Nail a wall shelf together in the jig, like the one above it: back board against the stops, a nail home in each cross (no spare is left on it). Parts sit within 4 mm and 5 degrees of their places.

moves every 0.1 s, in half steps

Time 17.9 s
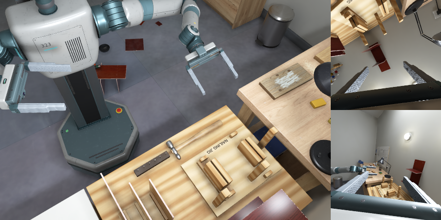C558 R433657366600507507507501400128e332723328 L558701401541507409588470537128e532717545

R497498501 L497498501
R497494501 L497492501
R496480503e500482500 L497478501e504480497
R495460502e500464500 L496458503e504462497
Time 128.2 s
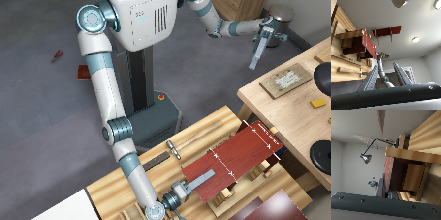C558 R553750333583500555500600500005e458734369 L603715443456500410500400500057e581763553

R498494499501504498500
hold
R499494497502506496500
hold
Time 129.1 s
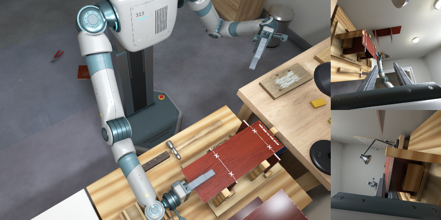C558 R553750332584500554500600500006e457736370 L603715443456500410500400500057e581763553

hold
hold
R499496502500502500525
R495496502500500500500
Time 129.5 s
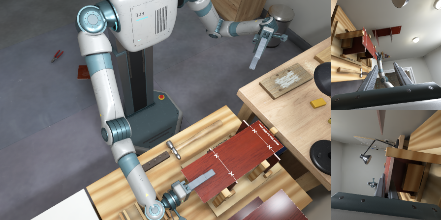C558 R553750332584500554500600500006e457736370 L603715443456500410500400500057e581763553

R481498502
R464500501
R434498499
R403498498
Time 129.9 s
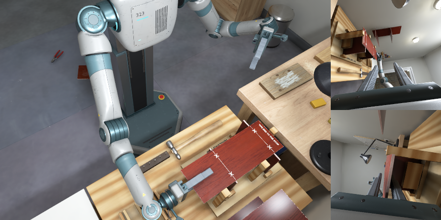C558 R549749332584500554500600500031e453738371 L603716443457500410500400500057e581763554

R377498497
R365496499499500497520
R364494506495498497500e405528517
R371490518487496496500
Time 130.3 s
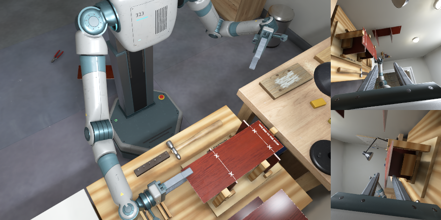C558 R528749332584500554500600499051e436744373 L603715443456500410500400500057e581763553

R402484537474494494500
R435478553462492491500
R463474564454492489500
R476472568452490488500
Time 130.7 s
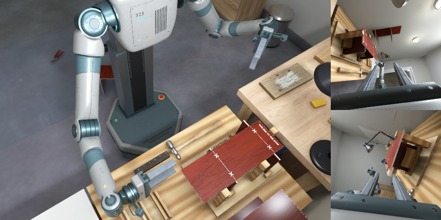C558 R515746339583508556504598480051e422749378 L603715443456500410500400500057e582763553

R480474568452492488500
R481474566452490488500
R482480565452490488500e468516525
R486486562452490488500e475514524
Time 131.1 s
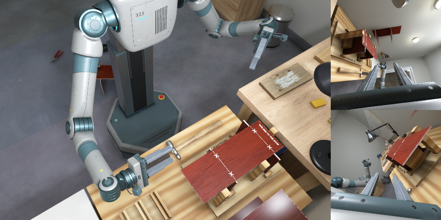C558 R512743350581519556511588454051e414752383 L603715443456500410500400500057e582763553

R491496560452488488500e481514522
R493506556452486490500e482512518
R496516554453484491500
R501524549453484491500
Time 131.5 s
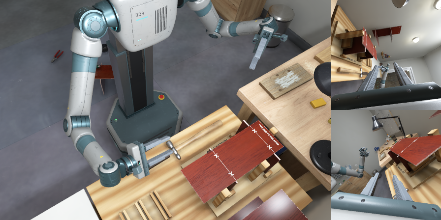C558 R511743360578530555520571432051e411754386 L603715443456500410500400500057e582763553

R505534545455482492500
R508546539452482493500
R512556535454480494500
R516566532454480494500
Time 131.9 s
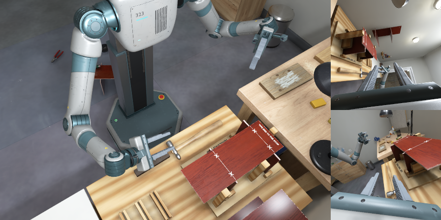C558 R512749366575540553529552420051e410756389 L603715443456500410500400500057e582763553

R519574529456478494500
R522580528455478496500e515516519
R523580526455478496500
R524578525453478495500
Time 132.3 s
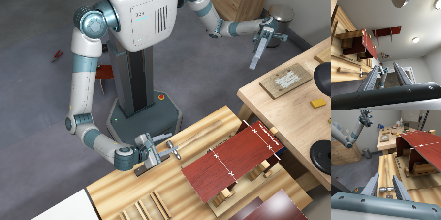C558 R516763371569553550543526413051e412758392 L603715443457500410500400500057e582763553

R521574521456480494500
R519568520460482496500
R515554516470486497500
R510538511479490499500
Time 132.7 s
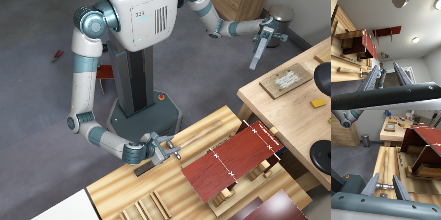C558 R520774374565561544552506415051e412760395 L603715443456500410500400500057e581763553

hold
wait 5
R499498502
hold
hold
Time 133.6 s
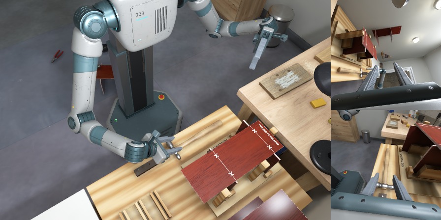C558 R521778375564564542554500416051e413761395 L603715443457500410500400500057e581763553

Re495494491
Re479478474
Re463460458
Re454448449
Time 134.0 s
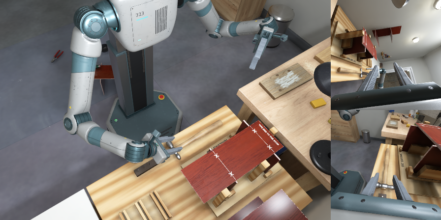C558 R521778375564564542555500416051e410758392 L603715443457500410500400500057e582763553

R497498501e454442447
Re459440447
Re463438447
Re469442454
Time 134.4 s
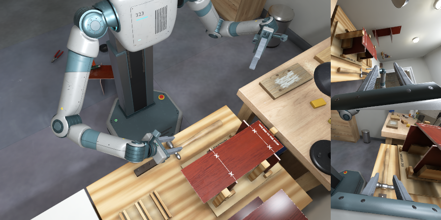C558 R521778375564564542555500416051e402748383 L603715443457500410500400500057e582763553

hold
hold
hold
hold
R503506504
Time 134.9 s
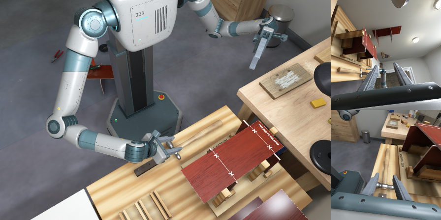C558 R521778375564564542554500416051e400743380 L603715443456500410500400500057e581763553

R509516509
R521534517
R531546524
R536554526
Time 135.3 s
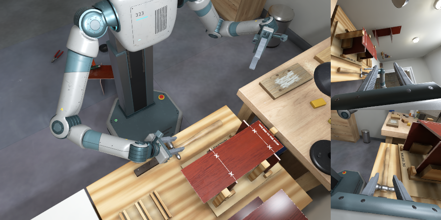C558 R525784378564564542555500416051e402746381 L603715443457500410500400500057e581763553

R535554524497500501500
R532548522
R526540519
R523532518
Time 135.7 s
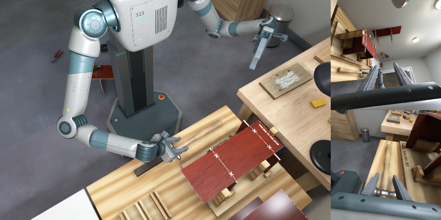C558 R530792381564565542555500416051e407750384 L603715443457500410500400500057e581763553

R518524513
R512514508
hold
hold
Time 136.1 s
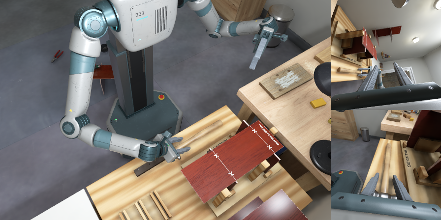C558 R532795382564565542555500416051e410752385 L603715443457500410500400500057e581763553

R497498501500500500460
R497498501500500500460
R497498501500500500460
R497498501500500500477
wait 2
R496488503
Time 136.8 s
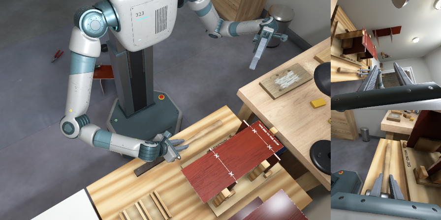C558 R532795382564565542555500416023e410752385 L603715443457500410500400500057e581763553

R495472506503500499500
R493440510
R491410514499500497500
R490382515495498493500
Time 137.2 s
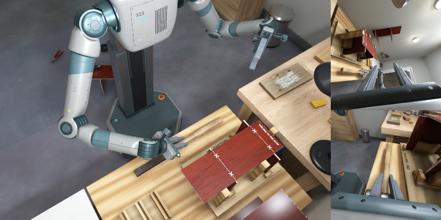C558 R531787384564564542554500416023e408750383 L603715443456500410500400500057e581763553

R490370517489496486500
R491364514482492478500
R495366511476490471500
R500372504472488466500
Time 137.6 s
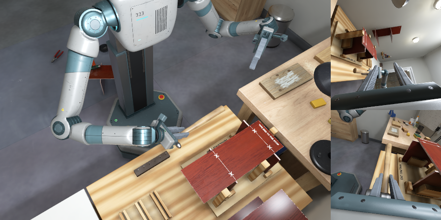C558 R530766386569561538556486419023e403745379 L603715443456500410500400500057e581763553

R503382504470488466500
R507394499470488466500
R511404496471488464500
R514418494471486464500
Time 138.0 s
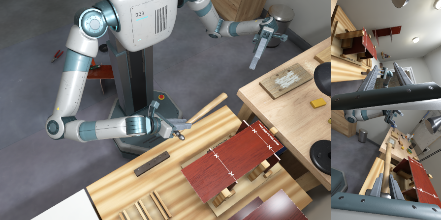C558 R531748386578553533557462427023e400741378 L603715443456500410500400500057e581763553

R518428491469486463500
R519440487468488465500
R523448484468490465500
R526454484468490465500
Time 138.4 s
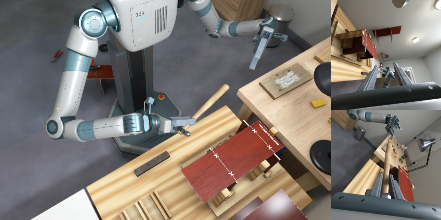C558 R535737384586542531551438441023e400742378 L603715443456500410500400500057e581763553

R527460482468488465500
R528464483470488466500
R529466481471488464500 L497498501
R529468481469490463500 L490500497
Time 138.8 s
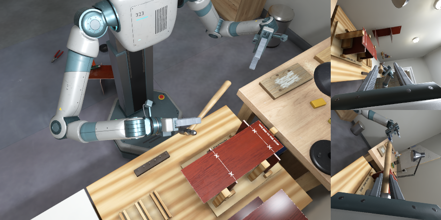C558 R539732381590531531542421455023e403745380 L603715443457500410500400500057e581763553

R528468483468488465500 L480502490
R527468482468490465500 L459506478
R527468482468488465500 L440508467500502500500
R527470482469490463500 L421512456
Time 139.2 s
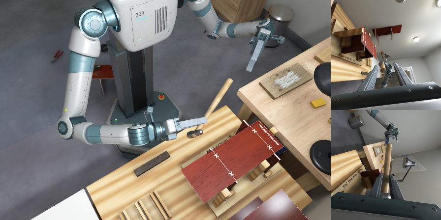C558 R545727377593516533525406475023e409749382 L598717440456500410500400500057e579764552

R527468482468490465500 L412514449
R525470485472490466500 L411514450500502500500
R522472486474492470500 L419512457
R516478490480494477500 L438508468
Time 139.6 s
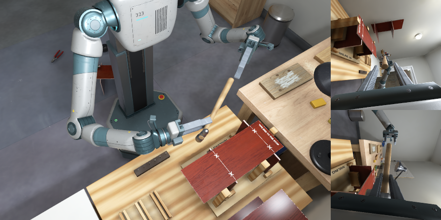C558 R550722374593504537507401493023e417753384 L584719432455500410500400500057e573768548

R512484494485496484500 L458506477
R505488498491498491500 L477502489
hold
hold
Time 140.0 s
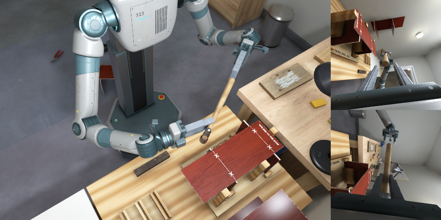C558 R551720373592500539500400499023e421754385 L578720428455500411500400500057e571770546

hold
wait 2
R497496501499498497500 L499500502
L501500503
hold
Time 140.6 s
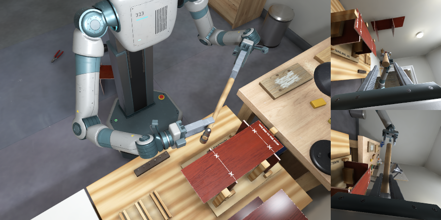C558 R551720373592499540499400500023e421755385 L578720428455500411500400500057e571770546

R499496502500500500500
hold
hold
hold
L494498490502500501500
